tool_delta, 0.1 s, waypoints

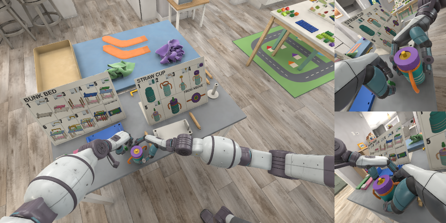R -144 845 260, -71 50 -49, -57 0 82, 52, tips 22 19 153, 30 91 154, 6 93 154. L -217 860 304, 0 100 0, -44 0 -90, 26, tips 22 -35 153, 30 -81 154, 6 -81 154. Camera 896, 1 85 53, 100 -1 0

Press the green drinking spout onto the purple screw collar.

R500500500500500500486t501527495i500484497m500490497 L500500499500500500491t500495500i500504500m500504500
